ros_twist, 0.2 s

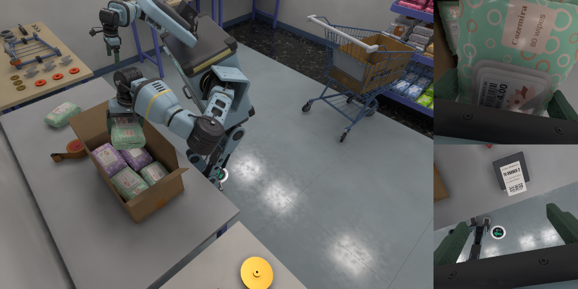R 395 -340 394, 20 0 -98, 17 -98 3, 110. L 445 279 428, 30 -1 -95, 95 -1 30, 97. Base. Camera 424 1063 1098, -28 -62 -73, -91 42 -1

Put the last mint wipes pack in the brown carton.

right_twist: {linear: {x: 0.000, y: 0.000, z: 0.000}, angular: {x: 0.00, y: 0.00, z: 0.00}}
right_gripper: {position: 0.110}
left_twist: {linear: {x: 0.000, y: 0.000, z: 0.000}, angular: {x: 0.00, y: 0.00, z: 0.00}}
left_gripper: {position: 0.093}
cmd_vel: {linear: {x: 0.065, y: -0.162}, angular: {z: 0.53}}
